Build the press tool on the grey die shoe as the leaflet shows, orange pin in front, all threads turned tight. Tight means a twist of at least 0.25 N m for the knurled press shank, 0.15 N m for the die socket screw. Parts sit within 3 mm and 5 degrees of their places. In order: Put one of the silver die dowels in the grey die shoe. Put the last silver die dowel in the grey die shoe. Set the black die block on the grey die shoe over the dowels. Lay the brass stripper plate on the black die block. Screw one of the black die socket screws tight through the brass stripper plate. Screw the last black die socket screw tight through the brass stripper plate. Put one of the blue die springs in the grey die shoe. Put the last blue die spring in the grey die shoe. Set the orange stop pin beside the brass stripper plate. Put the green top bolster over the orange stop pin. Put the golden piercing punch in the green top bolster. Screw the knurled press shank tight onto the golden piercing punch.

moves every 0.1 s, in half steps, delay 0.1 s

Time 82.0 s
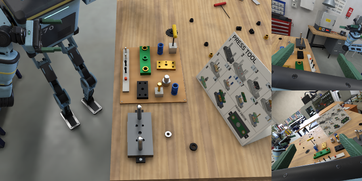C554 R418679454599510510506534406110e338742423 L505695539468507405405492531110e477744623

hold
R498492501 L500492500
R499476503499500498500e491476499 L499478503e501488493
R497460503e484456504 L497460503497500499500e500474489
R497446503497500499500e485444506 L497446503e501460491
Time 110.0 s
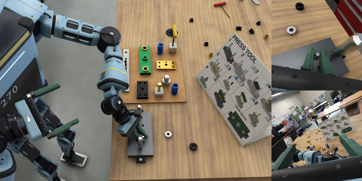C554 R445658361583510556550533420110e375718297 L498764379560571462446500416020e460707475

hold
hold
L500492500
L500482500
L500464500
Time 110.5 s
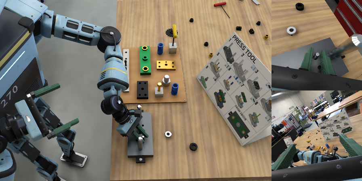C554 R445658361583510556550533420110e375718297 L498763379560571462446500416020e460706475

L500450500500498500500
L503440501502486506500
L505440502504472509500
L510438504505466511500e509460464
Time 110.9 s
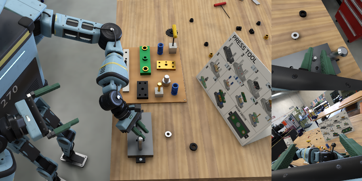C554 R445658361583510556550533420110e375718297 L499752379561572467452500412020e462702474

L515440509505466513500
L521438515505466513500
L523444519503466514540
L527448524503466512540
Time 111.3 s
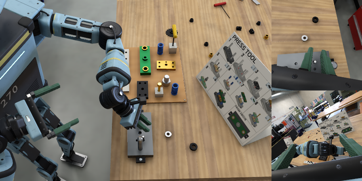C554 R445658361583510556550533420110e375718297 L503739381560579485477500403020e464693467

L527454530503466512540
L528458538501464513540
L527464545499464513527
L524472553499466513500
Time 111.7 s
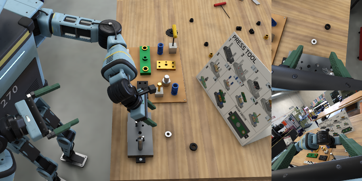C554 R445658361583510556550533420110e375718297 L509729389553584501503500400075e464688463

L520478559498466512500
L514486561498466512500
L509492563496466512500
L502502564496466512500
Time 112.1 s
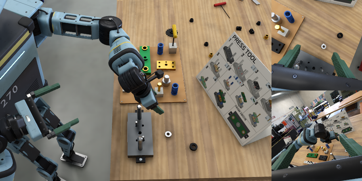C554 R445658361583510556550533420110e375718297 L512724401543589513529500404080e465685467

L498506564496466512500
L493512561496466510500
L488514561494466511500e500506543
L485518560492466512500e500496548
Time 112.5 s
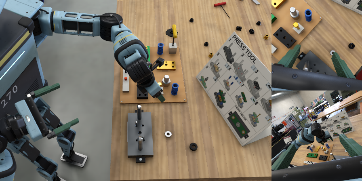C554 R445658361583510556550533420110e375718297 L511726415531593519553500415080e465687474

L485520558491466510500e497494551
L482524557491466510500e495494552
L479528554491466510500e493500552
L478532552490466508500
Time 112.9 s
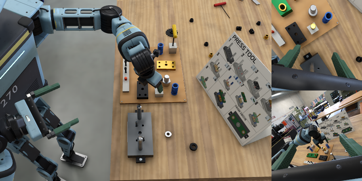C554 R444658361582510556550533420110e375718297 L508731428519596519573500432080e464686485

L477534550490466508500
L478538548490466508500
L477540544490468506500
L477544539487468505500
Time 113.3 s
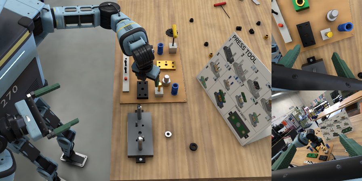C554 R445658361583510556550533420110e375718297 L502739439509598516588500453080e462690496

L478548537487466505500
L480552532487466505500
L483554526489466505500
L489554520488468503500
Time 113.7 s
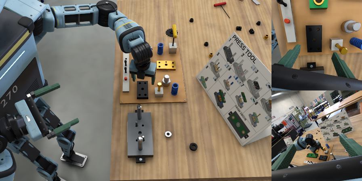C554 R444658361583510556550533420110e375718297 L498749446502600508597500477080e457695507

L493554514487470501500
L497544508492478501500
L499532503496486500500
L499516498
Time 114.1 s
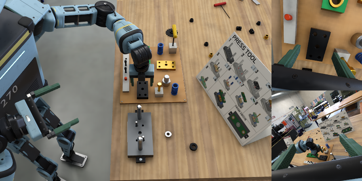C554 R444658361583510556550533420110e375718297 L496760449500600501600500497080e453700512

hold
hold
L503512501
L503524501498502501500
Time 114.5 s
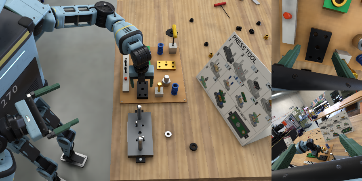C554 R444658361583510556550533420110e375718297 L496761449500600500600500499080e452701513

L503532501
L503534501500502500500
L500532500
L500526500
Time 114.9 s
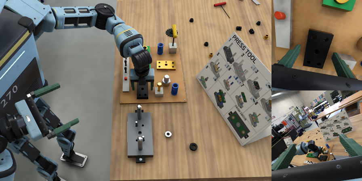C554 R445658361583510556550533420110e375718297 L496768449500600500600500497080e452704512

L500516500
hold
hold
L500500500500500500460
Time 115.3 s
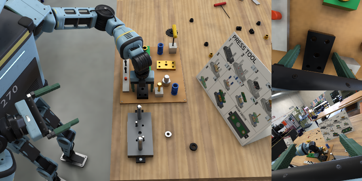C554 R445658361583510556550533420110e375718297 L496771449500600500600500497080e452705511

L500500500500500500460
L500500500500500500460
L500500500500500500460
L500500500500500500490
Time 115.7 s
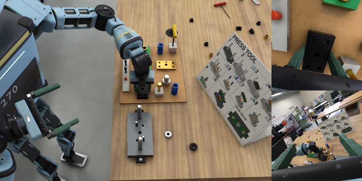C554 R445658361583510556550533420110e375718297 L496771449500600500600500497056e452705511

L500500500500500500490
L500500500500500500490
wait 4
L499482498
L498462496
L500432485
L498412473500498500500
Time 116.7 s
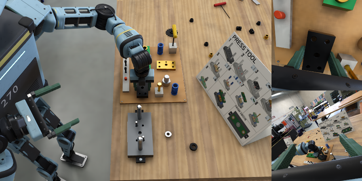C554 R445658361583510556550533420110e375718297 L496766449500600500600500497056e452704512

L497404456
L496410443
L496418431
L493424425500498500500
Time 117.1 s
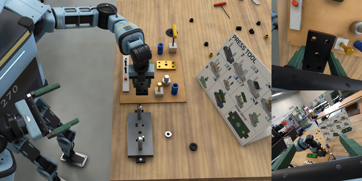C554 R445658361583510556550533420110e375718297 L496747438500600500600500498056e456699506

L493436419
L492442412e525476423
L493454408e521476418
L492464402e516480412
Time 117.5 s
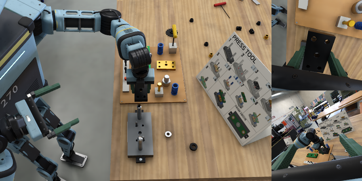C554 R445658361583510556550533420110e375718297 L495734420500600500600500499056e462694491

L492484400500498500500e508488408
L492504402e500496409
L495532413e494508421
L496558426e488520434
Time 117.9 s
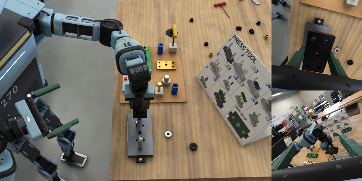C554 R445658361583510556550533420110e375718297 L493734399500600501600500500056e464692471

L496576452e486532456
L498578473499498498500e486534476
L500566489e489530489
L499544498e495520498
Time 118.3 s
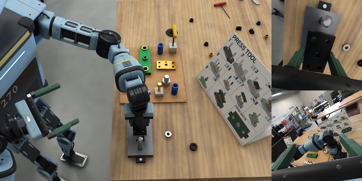C554 R445658361583510556550533420110e375718297 L493750389500600500600500501056e462698460

L501522502e498510501
Le499502503
hold
hold
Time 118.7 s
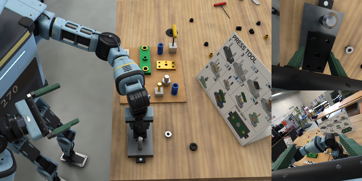C554 R445658361583510556550533420110e375718297 L493755389500600500600500501056e461701459

hold
hold
L500504500498502501500
L497510499498504501500
L497512499
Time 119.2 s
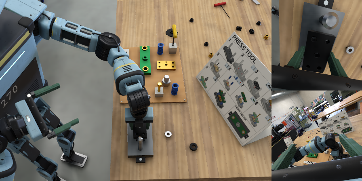C554 R445658361583510556550533420110e375718297 L493756389500600499600500500056e461701459

L499508498
L500508500499500498500
L500508500
hold
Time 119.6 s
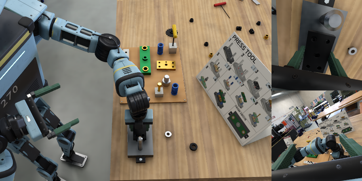C554 R445658361583510556550533420110e375718297 L492759389501600499600499499056e460703459

hold
hold
L498506501
L500516500
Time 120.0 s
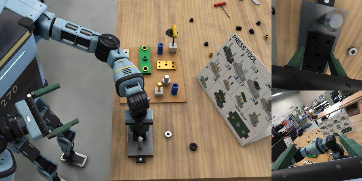C554 R445658361583510556550533420110e375718297 L493760388501600499600499499056e460703459

L500522500
L500520500
L498516501
L498512501
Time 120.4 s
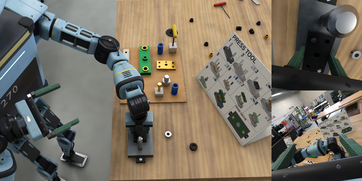C554 R445658361583510556550533420110e375718297 L493765389500600499600500499056e459705459

hold
L500498500
hold
hold
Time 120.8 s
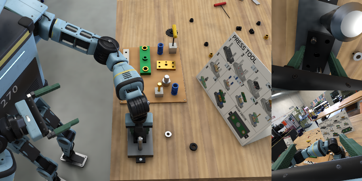C554 R445658361583510556550533420110e375718297 L492767389500600499600500499056e459706458

L500502500500500500514
hold
hold
hold
L501492502500504500500
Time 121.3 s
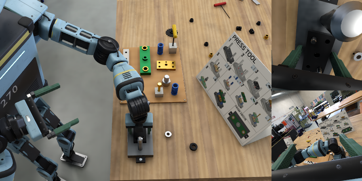C554 R445658361583510556550533420110e375718297 L492767389500600499600500499070e459706458

L499474503500508500500
L500456515500516500500
L499442535500524500500
L504440557500530500500e519470563
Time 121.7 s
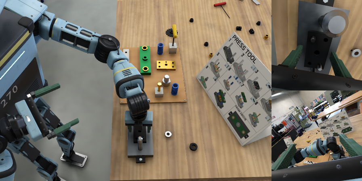C554 R445658361583510556550533420110e375718297 L492762390500600499600500492070e460704461

L506448573500536500500e516470576
L509460585503538501510
L511468591502536499500
L513476592501536502500
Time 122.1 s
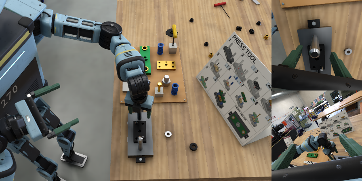C554 R444658361582510556550533420110e375718297 L494750405500600499594499467074e463699476

L518482592501536502500
L522486592500536500500
L526492591500536500500
L529494592503538501500
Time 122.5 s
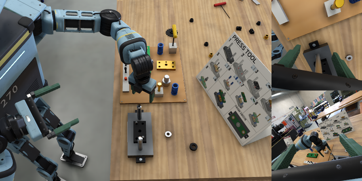C554 R445658361582510556550533420110e375718297 L497746425500600499582499442080e461696494

L531498591503538501500
L532500590500536500500
L534504590500536500500e484484550
L538506588502536499500
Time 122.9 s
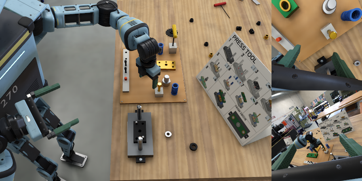C554 R445658361583510556550533420110e375718297 L504745446500600499562500422080e457694507

L542508587502536499500
L543510584500538500500
L544516581500538500500
L548520580502536499500
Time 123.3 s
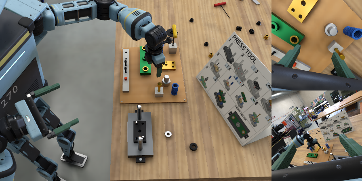C554 R444658361583510556550533420110e375718297 L513747465499600499538500407080e454692515

L549524579502536499500
L548530571501536497500
L547538563501536497500
L539542547500530500500
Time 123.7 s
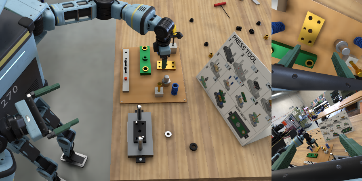C554 R445658361583510556550533420110e375718297 L523753482500600500511500401080e454692515

L521540526500520500500
L507528508501510497500
L503512501501504497500
hold
